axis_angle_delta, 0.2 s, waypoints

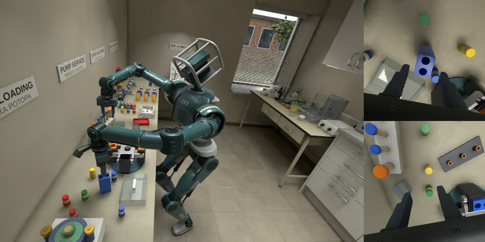R 507 -197 209, 0 0 -100, -96 28 0, 44. L 557 203 145, -1 -1 -100, 12 -99 0, 52. Base. Camera 534 849 762, -41 -78 -48, -91 39 14

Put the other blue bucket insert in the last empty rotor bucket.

right position: 0.0 0.0 0.0; rotation: -0.36 -0.91 0.22 0.2
left position: -0.3 -0.1 -2.4
base: 0.0 0.0 0.0
